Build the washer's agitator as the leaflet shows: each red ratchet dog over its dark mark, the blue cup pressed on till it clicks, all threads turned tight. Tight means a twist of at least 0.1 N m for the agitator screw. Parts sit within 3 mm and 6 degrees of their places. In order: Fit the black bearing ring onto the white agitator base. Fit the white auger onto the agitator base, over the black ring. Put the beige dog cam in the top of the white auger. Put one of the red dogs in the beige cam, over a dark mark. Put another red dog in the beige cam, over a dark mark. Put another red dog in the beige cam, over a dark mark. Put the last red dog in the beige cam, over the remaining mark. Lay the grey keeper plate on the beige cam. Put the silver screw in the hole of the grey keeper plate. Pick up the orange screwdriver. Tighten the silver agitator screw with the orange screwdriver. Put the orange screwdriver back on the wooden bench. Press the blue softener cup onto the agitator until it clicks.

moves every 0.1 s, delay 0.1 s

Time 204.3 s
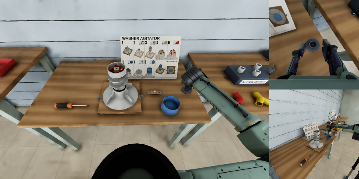C549 R587628374543575551585486450052e591582257 E502549

R503519513500525499500
R507526513501518499500
R511528510e495510515
R511524507
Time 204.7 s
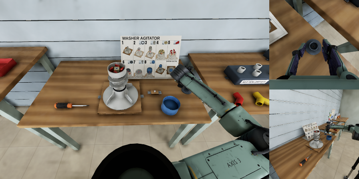C549 R590638379554574539570485430052e588587270 E502549

R509518506500500500500
R506513504
R503507502500500500479
hold
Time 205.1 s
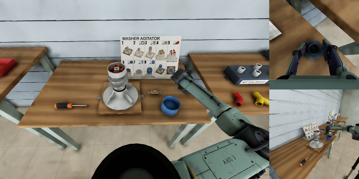C549 R592644380554574539570485430052e588589271 E502549

hold
hold
hold
hold
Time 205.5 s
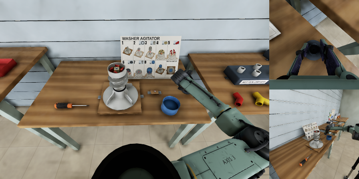C549 R592644380555574539570485430037e587589271 E502549

hold
R500500500500500500490
hold
hold
